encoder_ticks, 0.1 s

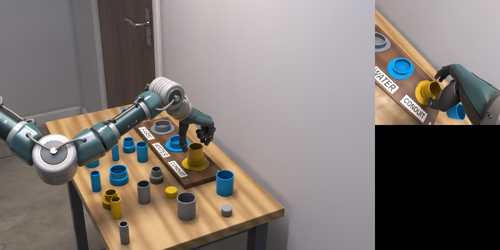R joints 38 54 -19 79 56 -70 1, 620 -431 87, 0 0 -100, 100 1 0, 56, tips 15 11 124, 24 82 125, 6 82 126, -10 40 66, -22 39 59. Torso joints 631. Base. Camera -140 -1386 796, 54 70 -47, 79 -61 -1
2486,2662,1835,2947,2682,1257,2062,56,15,11,124,24,82,125,6,82,126,-10,40,66,-22,39,59,631,0,0,2048

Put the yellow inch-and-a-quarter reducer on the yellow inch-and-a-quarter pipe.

2457,2713,1868,3028,2713,1217,2099,55,15,12,124,24,81,125,6,81,126,-9,40,65,-21,38,59,631,0,0,2048
